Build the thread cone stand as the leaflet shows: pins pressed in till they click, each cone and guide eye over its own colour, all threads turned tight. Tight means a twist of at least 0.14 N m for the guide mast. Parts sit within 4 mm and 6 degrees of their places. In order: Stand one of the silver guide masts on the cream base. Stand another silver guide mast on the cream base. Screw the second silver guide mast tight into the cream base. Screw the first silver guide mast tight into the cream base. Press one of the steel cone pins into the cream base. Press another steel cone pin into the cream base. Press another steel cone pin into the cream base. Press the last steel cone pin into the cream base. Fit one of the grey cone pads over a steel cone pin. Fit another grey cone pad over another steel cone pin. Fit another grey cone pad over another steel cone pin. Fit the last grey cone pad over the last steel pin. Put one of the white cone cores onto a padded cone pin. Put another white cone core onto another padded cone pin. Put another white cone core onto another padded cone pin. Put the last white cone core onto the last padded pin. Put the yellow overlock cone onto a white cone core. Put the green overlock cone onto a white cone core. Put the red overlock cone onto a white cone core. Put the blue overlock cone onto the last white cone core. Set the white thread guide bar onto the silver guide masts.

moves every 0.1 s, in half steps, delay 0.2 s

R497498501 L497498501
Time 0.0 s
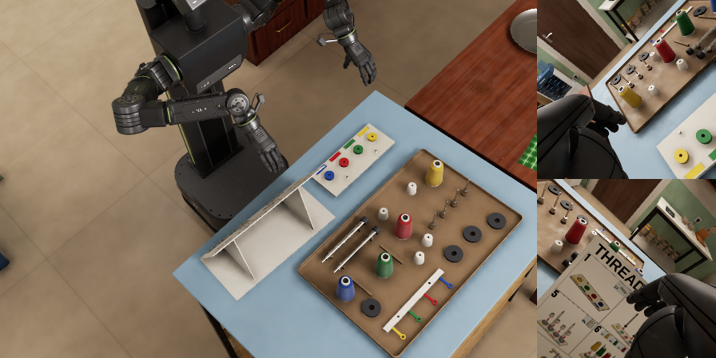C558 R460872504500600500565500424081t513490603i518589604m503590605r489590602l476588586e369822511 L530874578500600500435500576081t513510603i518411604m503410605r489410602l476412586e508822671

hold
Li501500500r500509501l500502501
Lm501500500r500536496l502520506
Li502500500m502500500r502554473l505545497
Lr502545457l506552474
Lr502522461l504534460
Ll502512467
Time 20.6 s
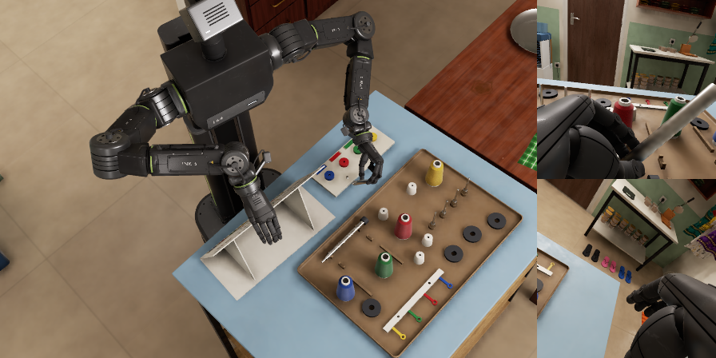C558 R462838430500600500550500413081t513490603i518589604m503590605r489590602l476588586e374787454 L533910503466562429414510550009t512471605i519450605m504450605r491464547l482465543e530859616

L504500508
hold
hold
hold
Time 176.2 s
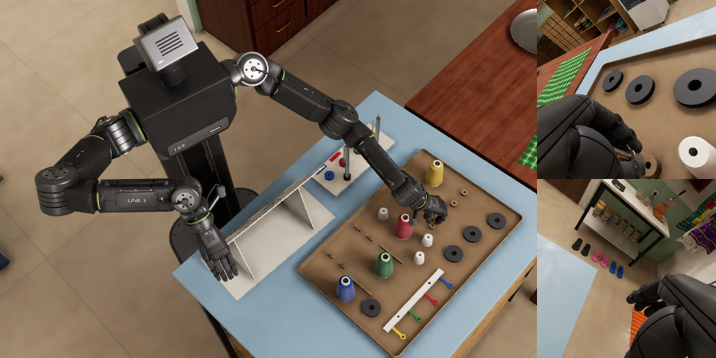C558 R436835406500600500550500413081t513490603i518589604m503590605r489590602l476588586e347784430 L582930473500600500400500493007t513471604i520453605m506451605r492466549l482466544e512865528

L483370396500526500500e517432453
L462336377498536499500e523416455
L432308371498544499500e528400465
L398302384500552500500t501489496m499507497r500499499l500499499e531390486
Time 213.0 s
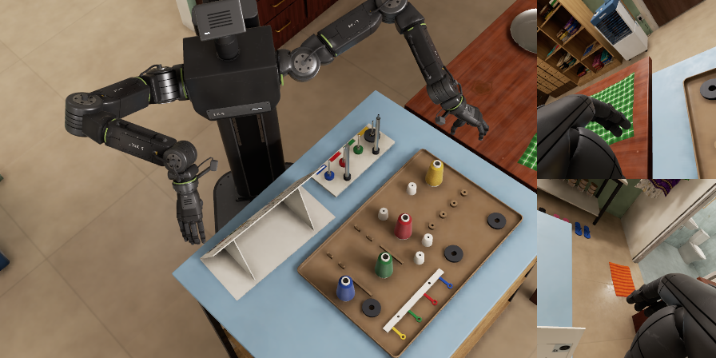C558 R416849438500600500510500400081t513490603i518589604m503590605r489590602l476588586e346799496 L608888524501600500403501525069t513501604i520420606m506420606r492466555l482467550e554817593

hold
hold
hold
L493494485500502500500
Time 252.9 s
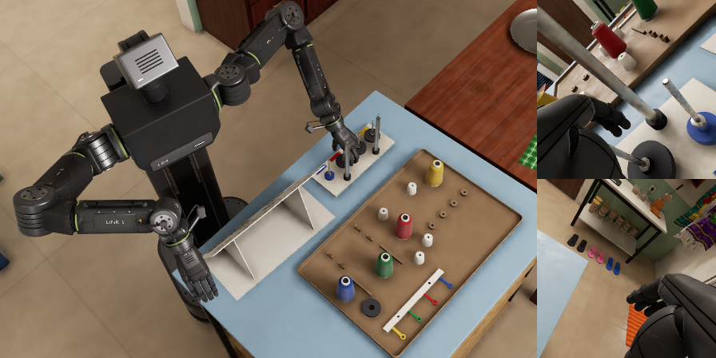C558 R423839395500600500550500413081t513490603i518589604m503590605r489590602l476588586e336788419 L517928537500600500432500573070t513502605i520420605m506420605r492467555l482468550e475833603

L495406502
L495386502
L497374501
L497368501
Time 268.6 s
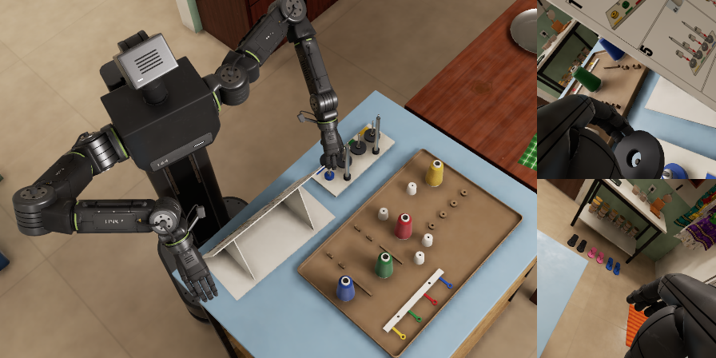C558 R423839395500600500550500413081t513490603i518589604m503590605r489590602l476588586e336788419 L504918525500600500481500598048t513492604i520433605m506431605r492464547l482465543e481827600

L497554501
L499540502
L501530503501498498500e521510482
L499524502e530498475
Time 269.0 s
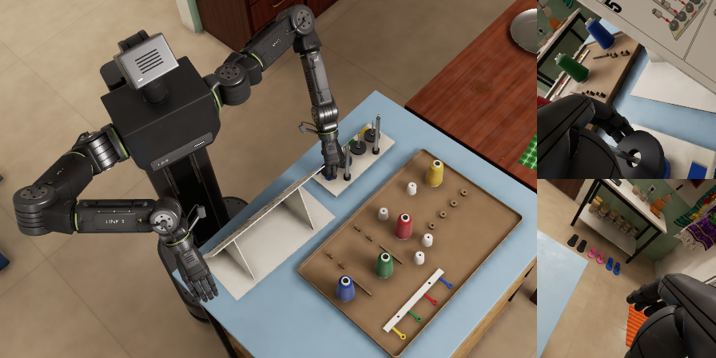C558 R423839395500600500550500413081t513490603i518589604m503590605r489590602l476588586e336787419 L504930525500600500481500598048t513492604i520433605m506431605r492464547l482465543e485834597

L496516501500500500500
hold
hold
hold
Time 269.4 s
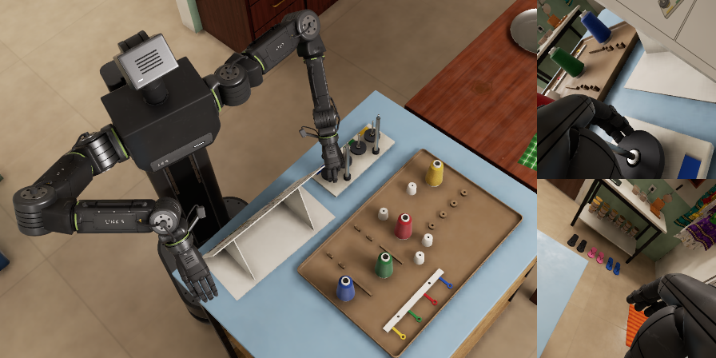C558 R423839395500600500550500413081t513490603i518589604m503590605r489590602l476588586e336788419 L504934525500600500480500598048t513492604i520433605m506431605r492464547l482465543e489833594

hold
Lt500490500i500506500m500504500
Lt500497500i500502500m500501500
Lt500501500i500499500m500499500
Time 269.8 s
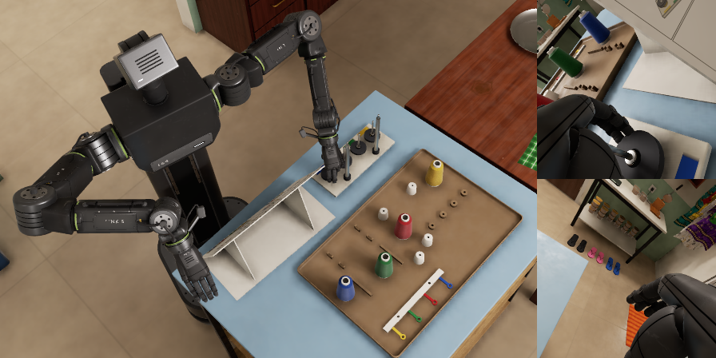C558 R423839395500600500550500413081t513490603i518589604m503590605r489590602l476588586e336788419 L504934525500600500480500598048t513492604i520433605m506431605r492464547l482465543e489833594

Lt500501500m500499500
Lt500502500i500498500m500498500
Lt500502500i500497500m500498500
Lt500505500i500493500m500494500r500501501l500500501
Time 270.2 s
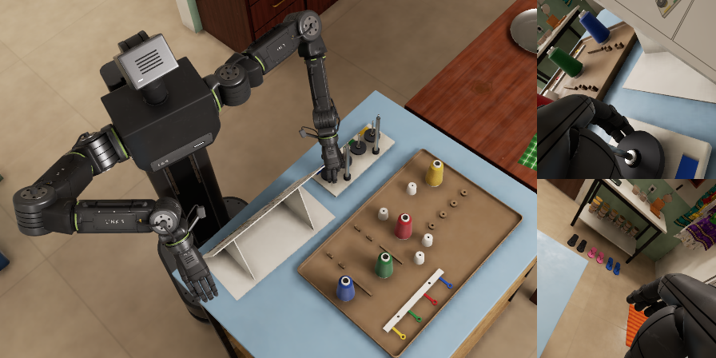C558 R423839395500600500550500413081t513490603i518589604m503590605r489590602l476588586e336788419 L504934525500600500480500598052t512494605i520431606m506429605r492464547l482465543e489833594

Lt500507500i500490500m500492500r500500503l500501503
Lr500501503
Lt500503500r500501506l501501505
hold
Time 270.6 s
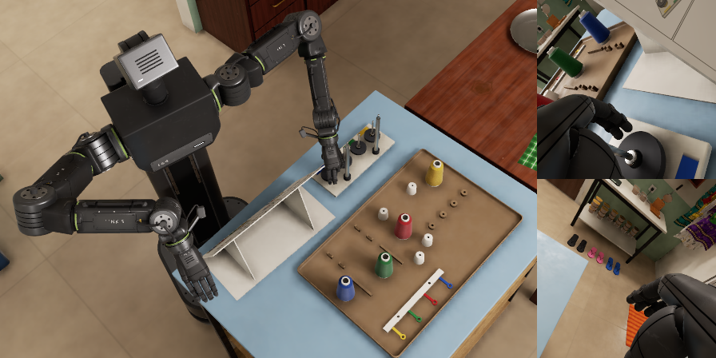C558 R423839395500600500550500413081t513490603i518589604m503590605r489590602l476588586e336788419 L504934525500600500480500598066t512500605i520422606m506422605r492464549l482466545e489833594

Lr500501504l501501503
L498494499
L498470499r500500501l500500501
L497438501r500500501
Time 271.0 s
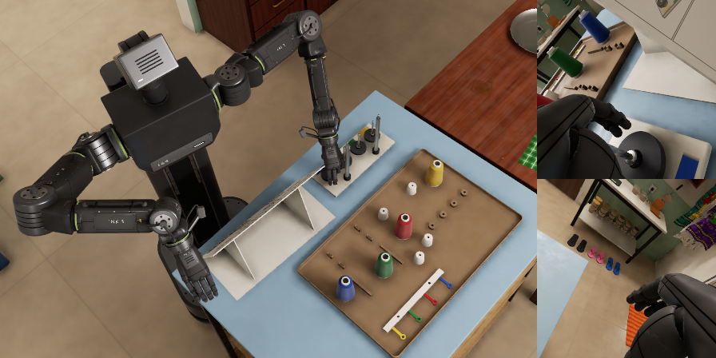C558 R423839395500600500550500413081t513490603i518589604m503590605r489590602l476588586e336788419 L504934525500600500480500598068t512501605i520420606m506421605r492466554l482467549e489833594

L497404501
L497378501
L497364501
L498360499500500500500
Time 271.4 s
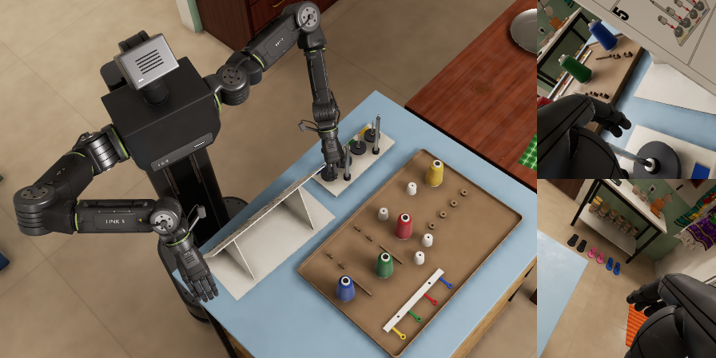C558 R424839395500600500550500413081t513490603i518589604m503590605r489590602l476588586e336788419 L504920525500600500480500598068t512501605i520420606m506420605r492466555l482467550e488819594

L499358497500498500500
L501360492500496500500
L511362483500492500500
L524370470497488501500
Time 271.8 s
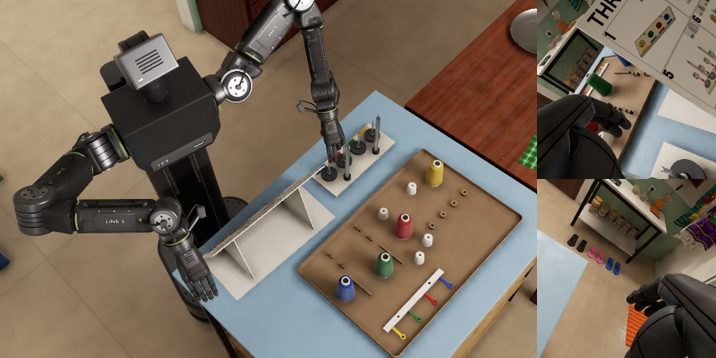C558 R424839395500600500550500413081t513490603i518589604m503590605r489590602l476588586e336788419 L505896526500600500478500598068t512501605i520420606m506420605r492466555l482467550e484789584

L545390453497484501500
L561414437497484501500e485432401
L570444432499484502500e508474437
L567470439498486499500e521500467
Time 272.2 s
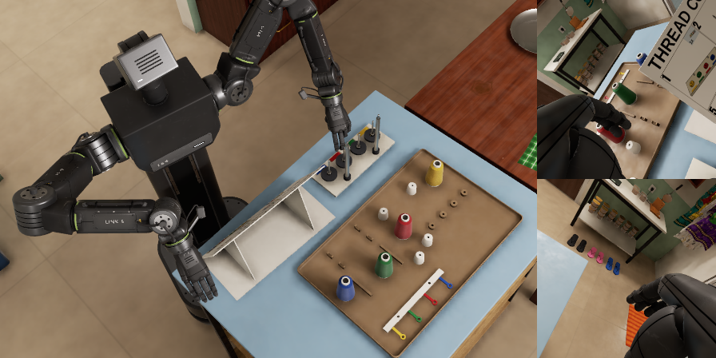C558 R423839395500600500549500413081t513490603i518589604m503590605r489590602l476588586e336788419 L512876518500600500470500595068t512501605i520420606m506420605r492466555l482467550e478768564

L546486461498490499500e521510490
L523494483e513510500
Le504506506
L498496499498498499500
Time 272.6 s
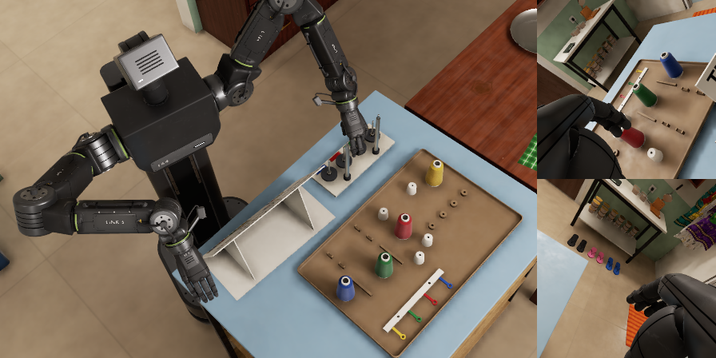C558 R424839395500600500550500413081t513490603i518589604m503590605r489590602l476588586e335788419 L520873511499600501465499594068t512501605i520420606m506420605r492466555l482467550e481768559

hold
hold
hold
L504500499499500497500
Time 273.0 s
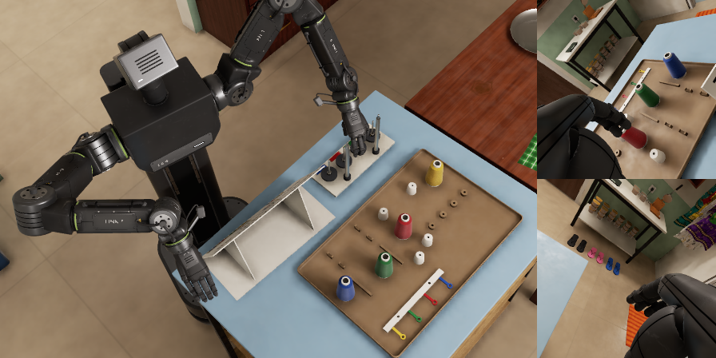C558 R423839395500600500550500413081t513490603i518589604m503590605r489590602l476588586e335788419 L521872510500600500464500593068t512501605i520420606m506420605r492466555l482467550e481768560

L519500501498496495500
L541502498495494492500
L565506496492488486500
L589512494489484483500
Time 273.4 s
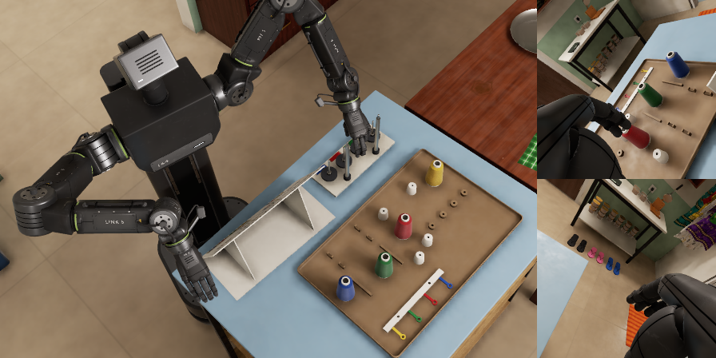C558 R423839395500600500550500413081t513490603i518589604m503590605r489590602l476588586e335788419 L524872510502600498462502593068t512501605i520420606m506420605r492466555l482467550e483770562

L610518491486478480500
L624526488486474480500
L633536480485470482500
L634548472487466484500
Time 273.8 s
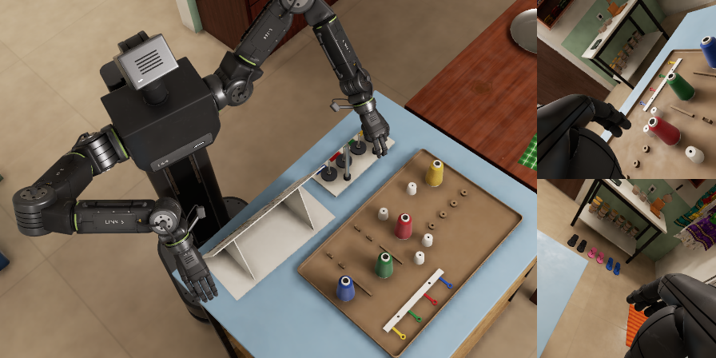C558 R423839395500600500550500413081t513490603i518589604m503590605r489590602l476588586e335788419 L542876508512599492453513587068t512501605i520420606m506420605r492466555l482467550e491783571

L628560457488462487500e565678526
L616568440490462492500e562688499
L599574417494464500500e561686461
L577574394498468506500e553676424
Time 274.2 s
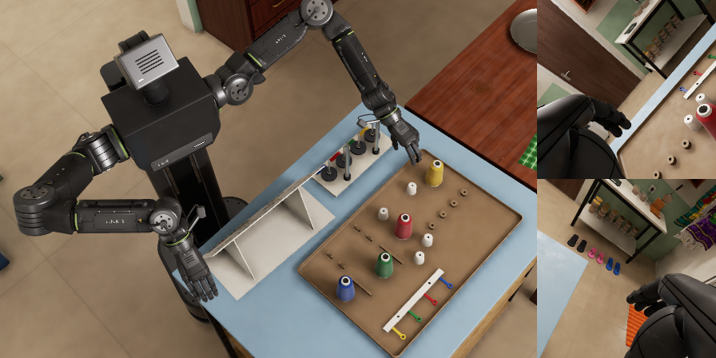C558 R424839395500600500550500413081t513490603i518589604m503590605r489590602l476588586e335788419 L565886502521597488437522574068t512501605i520420606m506420605r492466555l482467550e502811576

L552572374500470511500e543656394
L527564361503476514500e531630373
L501550351505482517500e522602359
L482534351506488517500e513574354
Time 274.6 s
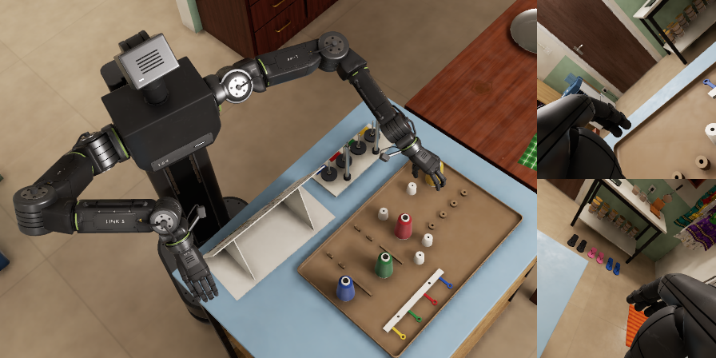C558 R424839395500600500550500413081t513490603i518589604m503590605r489590602l476588586e335788419 L576899482515598491423518562068t512501605i520420606m506420605r492466555l482467550e510838560

L467520358509492516500
L459508372510496514500
L456498392509500512500
L462494418507500509500
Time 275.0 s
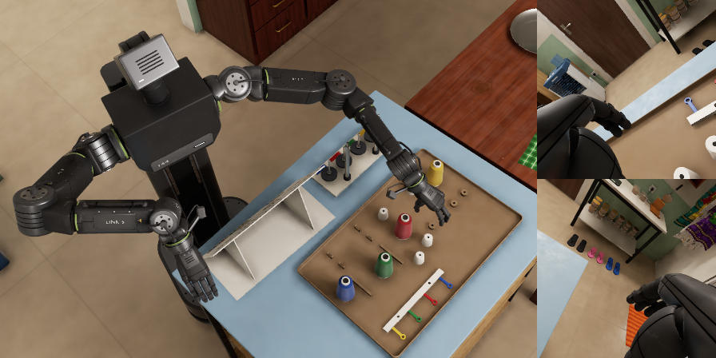C558 R423839395500600500549500413081t513490603i518589604m503590605r489590602l476588586e335788419 L573904458505600497419506558068t512501605i520420606m506420605r492466555l482467550e512849536

L471492445504502506500
L483494470
hold
hold
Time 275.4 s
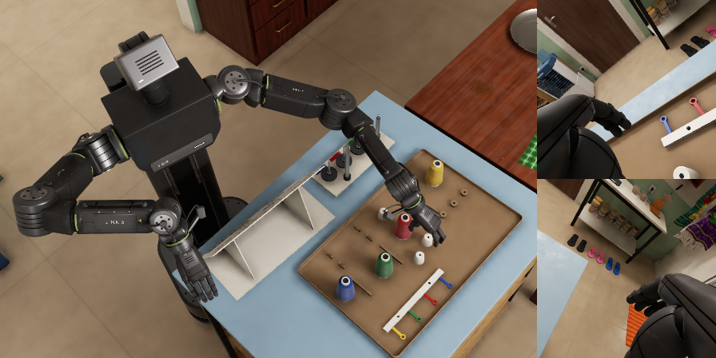C558 R423839395500600500550500413081t513490603i518589604m503590605r489590602l476588586e335788419 L567904446500600500419500558068t512501605i520420606m506420605r492466555l482467550e510851525

hold
hold
L496502501
L496522501
L497546501
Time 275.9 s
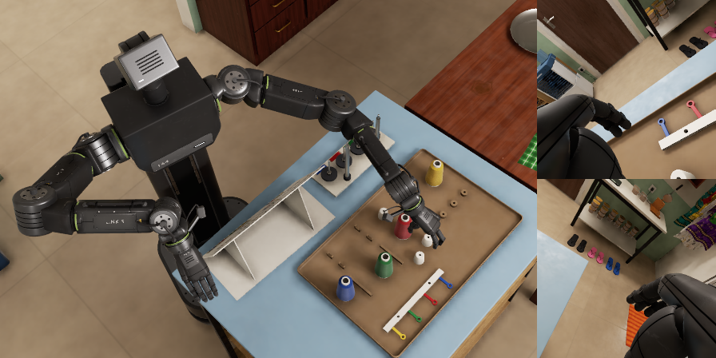C558 R423839395500600500550500413081t513490603i518589604m503590605r489590602l476588586e335788419 L567904446500600500419500559068t512501605i520420606m506420605r492466555l482467550e510851525

L497558501
L497556503
L497536503
hold
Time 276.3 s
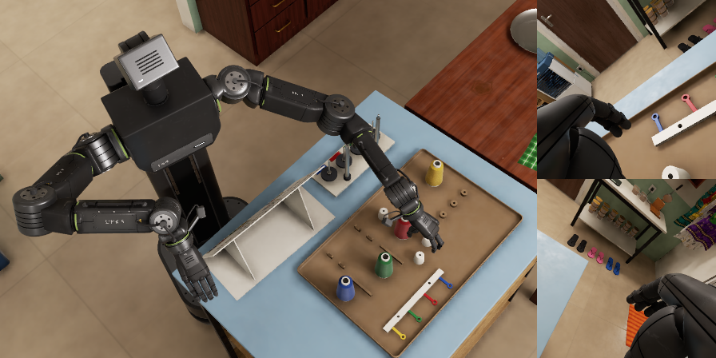C558 R423839395500600500550500413081t513490603i518589604m503590605r489590602l476588586e335788419 L567912446500600500419500559068t512501605i520420606m506420605r492466555l482467550e509854523

hold
hold
hold
hold
hold
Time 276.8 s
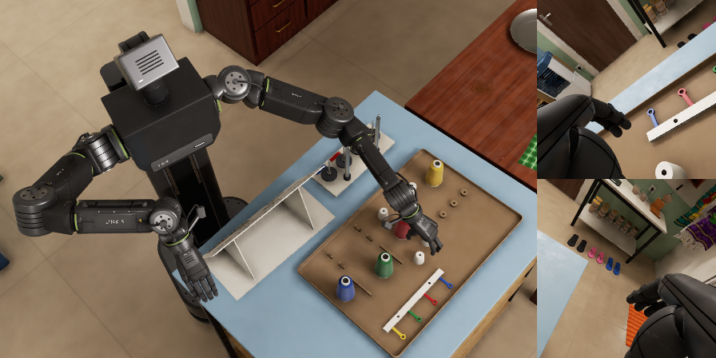C558 R423839395500600500550500413081t513490603i518589604m503590605r489590602l476588586e335788419 L567915446500600500419500559068t512501605i520420606m506420605r492466555l482467550e508855522

L497496501
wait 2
R497504501 L497502501
R497516501e503520497 L497514501e498516493
R497530501e503536497 L497528501e498532493
R497538501e503546499 L497536501e500542494
R497532501e503538499 L497530501e500536494
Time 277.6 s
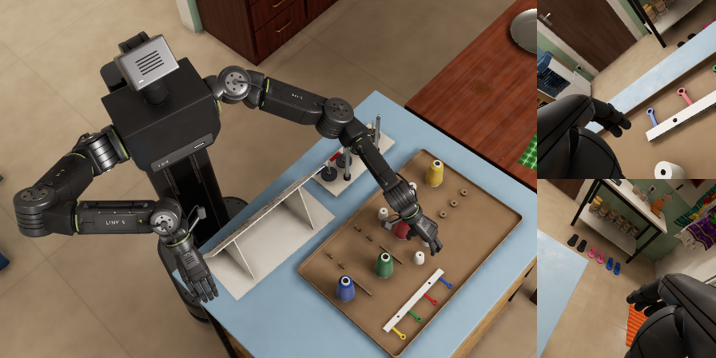C558 R423841395500600500550500413081t513490603i518589604m503590605r489590602l476588586e335790419 L567917446500600500419500559068t512501605i520420606m506420605r492466555l482467550e508857522

L497516501e500520494
L497504501
hold
hold
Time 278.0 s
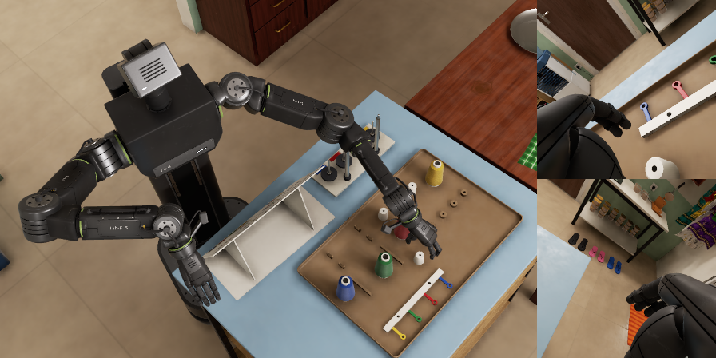C558 R424845395500600500550500413081t513490603i518589604m503590605r489590602l476588586e335795419 L567921446500600500419500559068t512501605i520420606m506420605r492466555l482467550e508862522

hold
L499516502t500499500m500501500
L501536503t500494500i500505500m500507500
R497500501 L503556503t500488500i500511500m500512500
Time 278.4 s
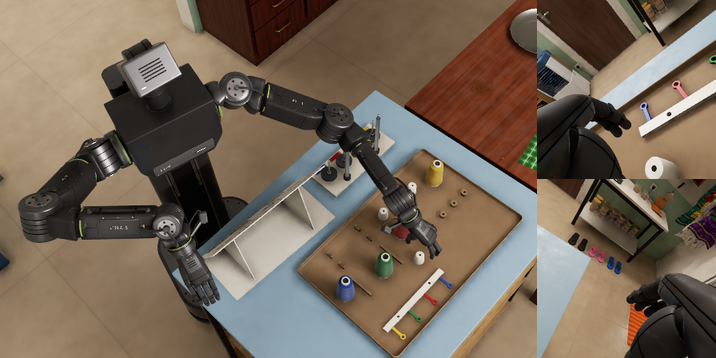C558 R423845395500600500550500413081t513490603i518589604m503590605r489590602l476588586e335795419 L567922446500600500419500559068t512501605i520420606m506421605r492466555l482467550e508862522

L502564501t500489500m500511500
L499558502t500496500i500508500m500505500
L497546501t500497500m500503500
L497526501i500501500
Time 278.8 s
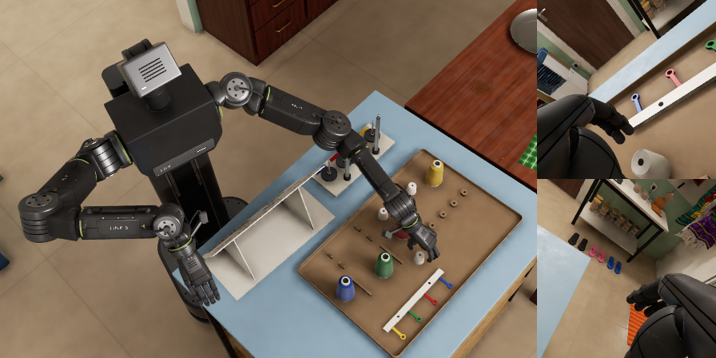C558 R424845395500600500550500413081t513490603i518589604m503590605r489590602l476588586e335795419 L568933446499600500419500559046t513490605i520431606m506432605r492466555l482467550e505866517

Lt500493499i500502499m500504499r500500499l500500499
Lt500501500i500501500m500501500r499500500l500501500
Lt500496500i500503500m500502500l500501500
Lt500501500i500499500m500499500r500500501l500500501
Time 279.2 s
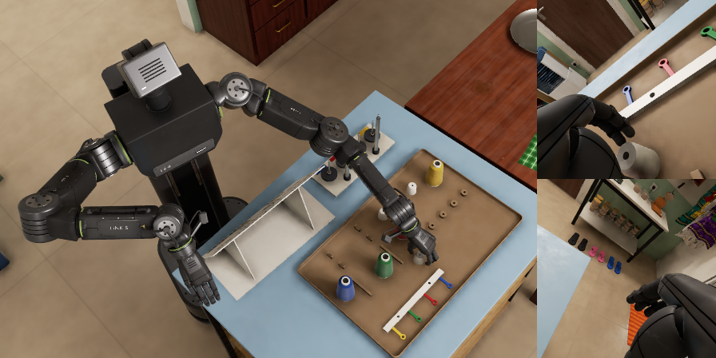C558 R423845395500600500550500413081t513490603i518589604m503590605r489590602l476588586e335795419 L568936446500600500419500559041t512488604i520434605m506434605r491466555l482468550e504867514

Lt500497500i500503500m500502500
Lt500495500i500505500m500505500
Li500505500m500505500
Lt500496500i500505500m500505500
Lt500496500i500506500m500505500
